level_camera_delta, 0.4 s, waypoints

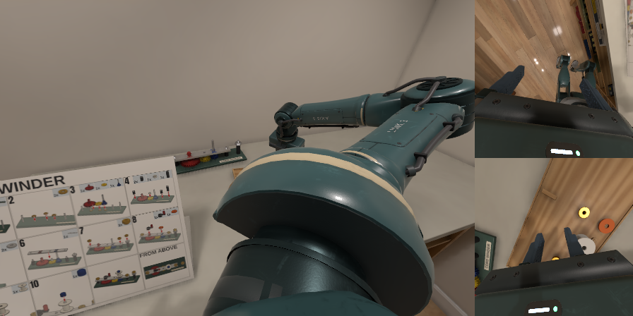R 184 398 565, 17 96 24, 77 3 -64, 41. L -374 154 -242, 0 100 0, 41 0 91, 110. Base. Head -66 34. Camera 493, 0 56 83, 100 0 0

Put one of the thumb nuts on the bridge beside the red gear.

R573529475501488497500 L500500500
